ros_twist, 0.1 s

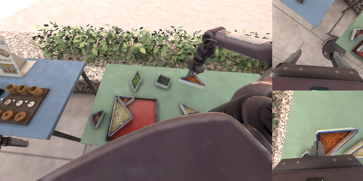R 397 -572 105, 0 0 -100, -100 5 0, 3. L 327 392 234, 0 0 -100, 0 -100 0, 110. Base. Head -25 58. Camera 114 -30 677, 48 -22 -85, -42 -91 0

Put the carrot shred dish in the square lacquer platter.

right_twist: {linear: {x: -0.014, y: 0.227, z: 0.007}, angular: {x: 0.01, y: 0.02, z: -0.30}}
right_gripper: {position: 0.000}
left_twist: {linear: {x: 0.000, y: 0.000, z: 0.000}, angular: {x: 0.00, y: 0.00, z: 0.00}}
left_gripper: {position: 0.110}
cmd_vel: {linear: {x: 0.000, y: 0.000}, angular: {z: 0.00}}
head: {pan: 0.00, tilt: 0.00}
